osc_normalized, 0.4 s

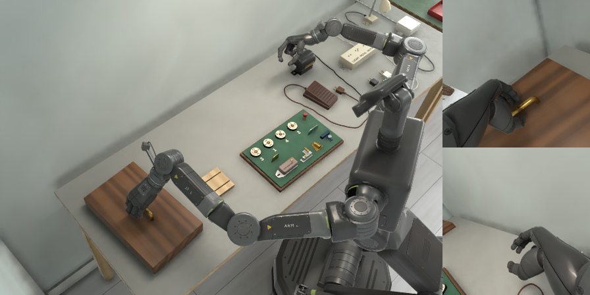R 483 -419 182, 15 70 -70, 98 -21 0, 25, tips 15 27 124, 24 67 126, 7 66 125, -10 40 66, -21 39 59. L 709 359 93, 10 -5 -99, -45 -89 0, 32, tips 15 -23 125, 21 -70 126, 4 -70 125, -12 -72 122, -28 -73 109. Base. Camera 191 958 1406, 23 -56 -80, -91 -41 3

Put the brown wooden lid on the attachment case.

[0.000, 0.000, 0.000, 0.000, 0.000, 0.000, 0.48, 0.000, 0.000, 0.000, 0.000, 0.000, 0.000, 0.000, 0.000, 0.000, 0.000, 0.000, 0.000, 0.000, 0.000, 0.000, 0.009, -0.005, -0.057, 0.000, 0.000, 0.000, 0.33, 0.000, 0.000, 0.000, 0.000, 0.000, 0.000, 0.000, 0.000, 0.000, 0.000, 0.000, 0.000, 0.000, 0.000, 0.000, 0.000, 0.000, 0.000]
